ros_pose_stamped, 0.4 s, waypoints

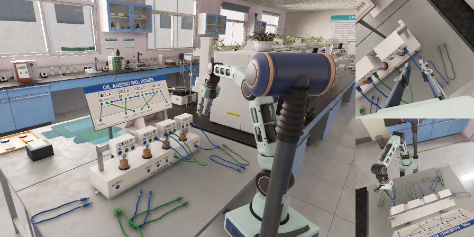R 606 -49 307, 33 -1 -94, -6 -100 -1, 30. Base. Camera -441 663 727, 83 -43 -34, -45 -89 2
pose: {position: {x: 0.6056, y: -0.0489, z: 0.3070}, orientation: {x: 0.985, y: -0.028, z: 0.168, w: 0.002}}
gripper: {position: 0.0297}
base: {forward: 0.0000, left: 0.0000, turn_left: 0.000}

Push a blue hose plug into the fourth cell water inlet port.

pose: {position: {x: 0.5395, y: -0.0730, z: 0.3074}, orientation: {x: 0.940, y: -0.299, z: 0.156, w: 0.046}}
gripper: {position: 0.0295}
